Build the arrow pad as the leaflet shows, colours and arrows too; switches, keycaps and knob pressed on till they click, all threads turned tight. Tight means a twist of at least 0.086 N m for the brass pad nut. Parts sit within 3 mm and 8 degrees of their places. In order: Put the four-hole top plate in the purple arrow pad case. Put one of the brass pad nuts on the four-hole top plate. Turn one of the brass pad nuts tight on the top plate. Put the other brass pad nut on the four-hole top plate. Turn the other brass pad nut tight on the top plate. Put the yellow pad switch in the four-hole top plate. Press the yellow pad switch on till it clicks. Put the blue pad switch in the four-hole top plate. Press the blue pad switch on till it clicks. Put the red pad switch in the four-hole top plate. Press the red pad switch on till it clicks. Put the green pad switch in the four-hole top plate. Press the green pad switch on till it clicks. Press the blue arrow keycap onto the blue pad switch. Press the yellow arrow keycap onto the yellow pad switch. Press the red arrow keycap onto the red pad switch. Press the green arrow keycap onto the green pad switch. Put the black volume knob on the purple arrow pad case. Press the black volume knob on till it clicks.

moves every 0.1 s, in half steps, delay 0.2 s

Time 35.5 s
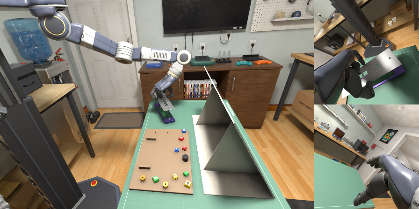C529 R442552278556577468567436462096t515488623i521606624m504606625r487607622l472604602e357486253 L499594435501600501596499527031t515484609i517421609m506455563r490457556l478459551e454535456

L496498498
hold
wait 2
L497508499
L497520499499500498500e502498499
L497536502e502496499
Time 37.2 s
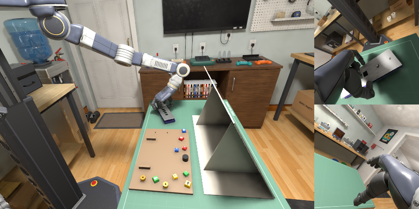C529 R442552278556577468567436462096t515488623i521606624m504606625r487607622l472604602e357486253 L499610434503600499596498527031t515484609i517421609m506455563r490457556l478459551e454538453

L498508501
L498508501
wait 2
L497506499
L497502499
L498496501
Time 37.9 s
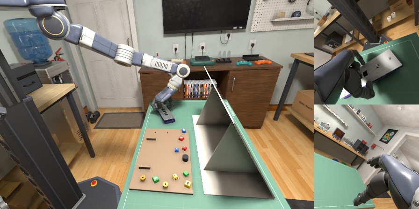C529 R442553277556577468567436462096t515488623i521606624m504606625r487607622l472604602e357486253 L499610434503600499596498527031t515484608i517420608m506455563r490457556l478459551e454538452

L498488501
L497476499
L496468501
L497462499
L497456499
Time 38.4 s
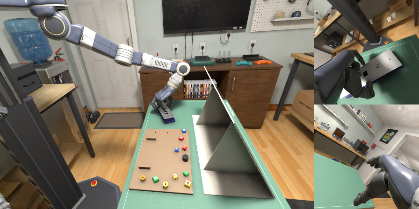C529 R442552278556577468567436462096t515488623i521606624m504606625r487607622l472604602e357486253 L499607434503600499596497527031t515484608i517420609m506455563r490457556l478459551e454537453

L497454499e504484514
L498456501e505478516
L498466501e506478513
L497478499e507484507
L498488501
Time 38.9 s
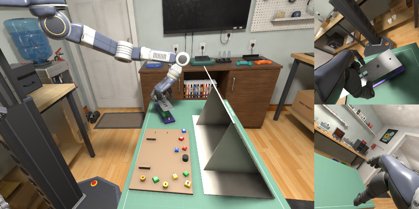C529 R442552278556577468567436462096t515488623i521606624m504606625r487607622l472604602e357486253 L499596434503600499596497527031t515484608i517420609m506455563r490457556l478459551e453534458

hold
hold
L497508499501498502500
L497520499503498501500
L497536499506500501500
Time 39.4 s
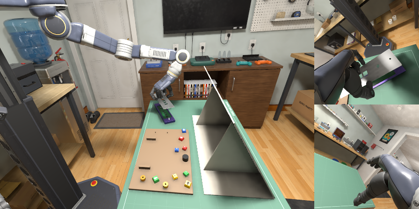C529 R442552278556577468567436462096t515488623i521606624m504606625r487607622l472604602e357486253 L499594435503600499596498527031t515484608i517420609m506455563r490457556l478459551e454532459

L497546499506500501500
L499546498506500501500
L498538501504500499500
L497528499
L497518499
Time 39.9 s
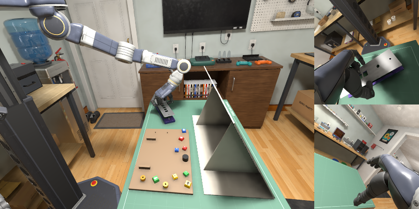C529 R442552278556577468567436462096t515488623i521606624m504606625r487607622l472604602e357486253 L499605434501600504596498528031t515484608i517420609m506455563r490457556l478459551e455535455

L498512501
L498508501
L497508499
L497508499
L497508499
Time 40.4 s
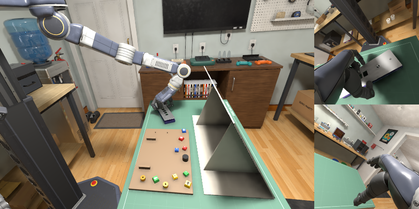C529 R442552278556577468567436462096t515488623i521606624m504606625r487607622l472604602e357486253 L499610435502600504596497528031t515484608i517420609m506455563r490457556l478459551e456536452

hold
L498502501
hold
hold
hold
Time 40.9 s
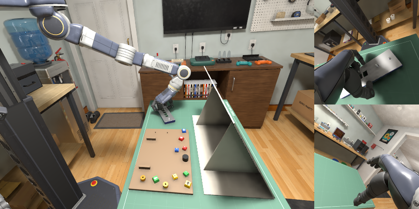C529 R442552278556577468567436462096t515488623i521606624m504606625r487607622l472604602e357486253 L499612434502600504596497528031t515484608i517420609m506455563r490457556l478459551e456536451

Lt501492498i501509498
Lt500501500i500501500
Lt500502502i500498502
Lt499502504i500497505
Lt499504506i500497506
Lt500506508i500498508m500501503r500501502l500501501
Li499496506m500500506r500503503l501503503
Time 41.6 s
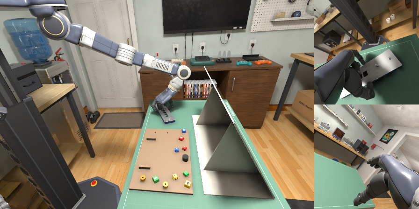C529 R442552278556577468567436462096t515488623i521606624m504606625r487607622l472604602e357486253 L499612435502600504596497528035t515486611i517417612m506455563r490457556l478459551e456536451

Lm500501507r500502506l501502505
Lt500501501i499499501m500500506r500501504l500501503
Lt500501500m500500505l500500502
L497498499r500500502l500500502
L497496499m500500502
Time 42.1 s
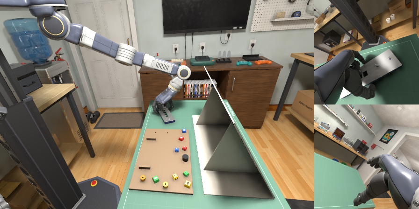C529 R442552278556577468567436462096t515488623i521606624m504606625r487607622l472604602e357486253 L499612435502600504596497528042t515492619i515414619m506456571r490460561l478461556e456536451

L497488499r500500502l501500502
L497478502498500501500r500500502l501500502
L497468502497500502500r500500502
L498458501494500502500r500500502
L498460501l500500501e505484516
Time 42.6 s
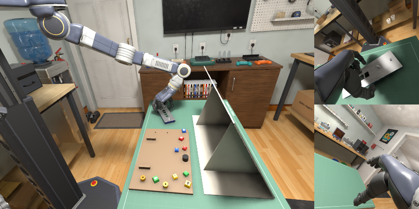C529 R442552278556577468567436462096t515488623i521606624m504606625r487607622l472604602e357486253 L499609435501600503596498528043t515493618i515414620m506456574r490460564l479461559e455536452

L498470501497500502500
L498484501
L497492499
hold
hold
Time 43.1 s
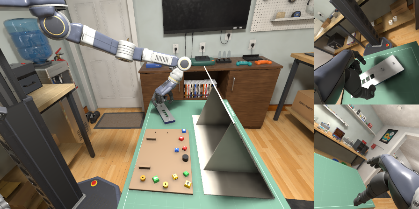C529 R442552278556577468567436462096t515488623i521606624m504606625r487607622l472604602e357486253 L499601435500600500596500528043t515493618i515414620m506456574r490460566l479461560e455533455

hold
Li500499500m500500501
Lt500505503i501495503m500499512
Lt502511505i504487505m499487534
Lt498514505i505484504m499456547
Lt498514501i506491502m501443536
Lt502507500i505498501m501457515
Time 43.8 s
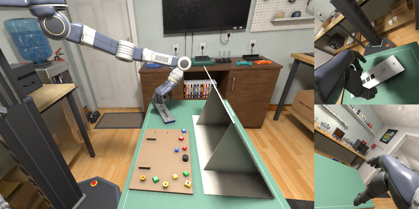C529 R442552278556577468567436462096t515488623i521606624m504606625r487607622l472604602e357486253 L499601434500600500596500528059t516501622i518403624m505451600r490460566l479461560e455533456

L498498501t501504499i503497500m501476501
hold
hold
hold
Lt500501500
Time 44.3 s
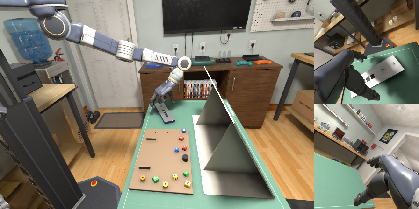C529 R442552278556577468567436462096t515488623i521606624m504606625r487607622l472604602e357486253 L499601435500600500596500528096t515512623i524394624m506394625r490460566l479461560e455533455

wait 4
L495496489500492500500t500489501i500509501m500507500
L492494474500480500500t500483501i500515501m500513500
L488494448500460500500t500485501i500514500m500513500
L481494424500440500500t500487500i500512500m500513500
L477496407499428498500t500487500i500512500m500512500
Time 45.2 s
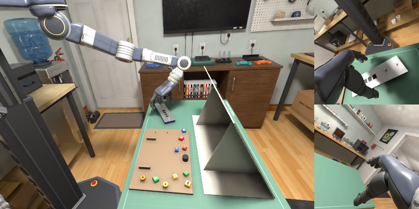C529 R442552278556577468567436462096t515488623i521606624m504606625r487607622l472604602e357486253 L499600432500600500594500534085t515503624i523404625m506401625r490460566l479461560e455534456

L477498400499420498500t500487500i500513500m500512500e445556507
L475498397500416500500t500489500i500512500m500512500e439558502
L475500397500418500500t500491500i500512500m500512500e434560491
L477500396499418498500t500491500i500511500m500512500e432560480
L477500396499416498500t500491500i500505500m500510500e431558471
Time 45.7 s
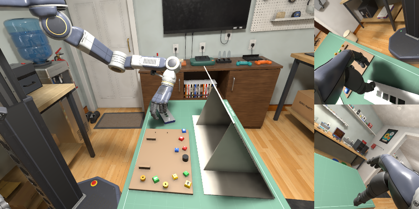C529 R442552278556577468567436462096t515488623i521606624m504606625r487607622l472604602e357486253 L494600407500600501552499586045t515483624i523424625m506421625r490460566l479461560e441548458

L476498394499416498500t500498500i500504500m500505500
L476498394499418498500t500497500m500503500
L476500394499418498500
L477500396499418498500t500492498i500504499m500504499r500500498l500499498
L477498400499422498500t500498500i500501500m500501500r500501500l500499500
